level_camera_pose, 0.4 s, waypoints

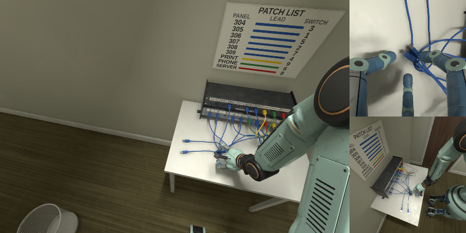R 233 698 305, -20 84 51, 65 -28 71, 44, tips 0 -30 147, 26 15 146, -26 15 147. Base. Camera 758, 0 78 62, 100 0 0
R558674326480584551565472571044t500500500i500500500m500500500 B500500500

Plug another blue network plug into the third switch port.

R555678326506583555590472532044
